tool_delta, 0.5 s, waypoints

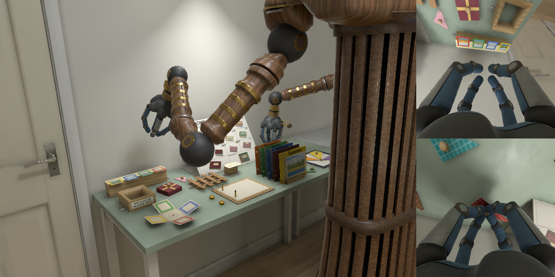R 346 580 1927, -8 98 16, -99 -7 -12, 8, tips 0 -12 177, 15 -1 176, 0 16 178, -13 0 177. L -256 346 1414, -46 85 27, 0 31 -95, 24, tips 0 22 179, 22 0 179, 0 -22 179, -21 0 179. Camera 646, -1 27 96, 100 5 0

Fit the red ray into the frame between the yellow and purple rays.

R589323463505482453492t500511494i485501491m500482489r517501490 L500500500500500500501t500500501i500500500m500500501r500500500
